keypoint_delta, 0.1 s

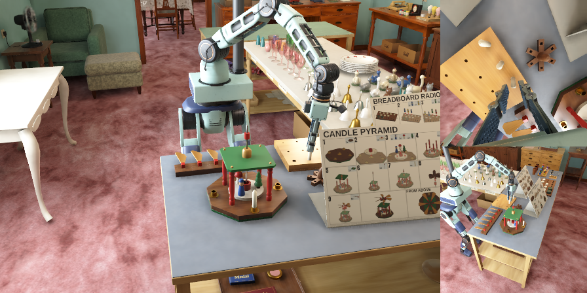R 331 697 1384, -11 99 2, -18 0 -98, 28. Base. Camera 794, -1 45 89, 100 2 0

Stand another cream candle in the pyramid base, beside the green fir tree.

R499516501501500499501500499 B500500500
